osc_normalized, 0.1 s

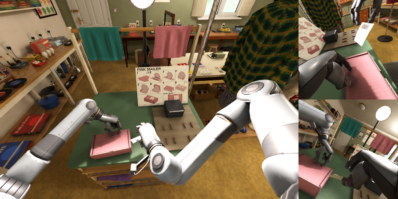R 403 7 968, 41 25 -88, 89 8 44, 28, tips 17 24 124, 25 68 125, 6 68 124, -15 69 121. L 493 157 871, -33 -4 -94, -29 95 6, 7, tips 19 -30 122, 25 -63 124, 6 -44 73, -13 -41 64. Base. Head -6 43. Camera 132 -9 1455, 73 -7 -68, -10 -100 0

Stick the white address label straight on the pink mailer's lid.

[0.012, -0.077, 0.017, 0.016, 0.018, 0.037, 0.42, 0.000, 0.000, 0.000, 0.000, 0.000, 0.000, 0.000, 0.000, 0.000, 0.000, 0.000, 0.000, 0.000, 0.000, 0.000, 0.000, 0.000, 0.000, 0.74, 0.000, 0.000, 0.000, 0.000, 0.000, 0.000, 0.000, 0.000, 0.000, 0.000, 0.000, 0.000, 0.000, 0.000, 0.000, 0.000, 0.000]
